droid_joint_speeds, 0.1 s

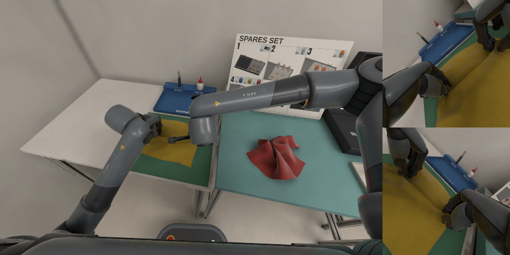R joints 91 48 -92 117 -128 70 -84, 465 4 770, 1 1 -100, 100 6 1, 0, tips 18 43 121, 25 59 124, 6 59 123, -14 43 56. L joints 4 22 -19 131 14 -90 19, 494 168 769, 0 1 -100, -97 24 0, 0, tips 19 -50 122, 25 -60 125, 6 -47 124, -13 -40 66. Torso joints 506. Base. Head 2 50. Camera 127 2 1257, 64 2 -77, 3 -100 0

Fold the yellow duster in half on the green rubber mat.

[0.06, 0.06, 0.06, -0.02, 0.22, -0.01, -0.15, 1.00, 0.000, 0.000, 0.000, 0.000, 0.000, 0.000, 0.000, 0.000, 0.000, 0.000, 0.000, 0.000, 0.00, 0.00, 0.00, 0.00, 0.00, 0.00, 0.00, 1.00, 0.011, -0.049, -0.024, -0.001, 0.028, -0.008, 0.000, 0.024, -0.013, 0.000, 0.000, 0.000, 0.000, 0.000, 0.000, 0.00, 0.00, 0.00]
